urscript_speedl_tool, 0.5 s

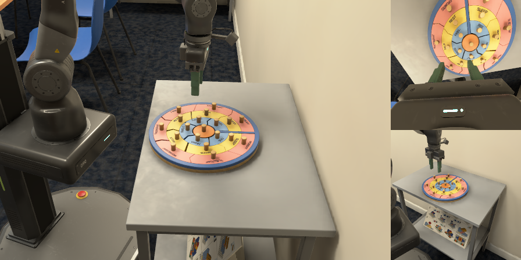R 15 550 969, 0 100 0, -15 0 -99, 55. Camera 681, 1 59 81, 100 -2 0

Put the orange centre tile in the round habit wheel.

speedl(in_tool([-0.001, -0.003, -0.004, 0.00, 0.00, 0.00]), a=5)
rq_move(126)
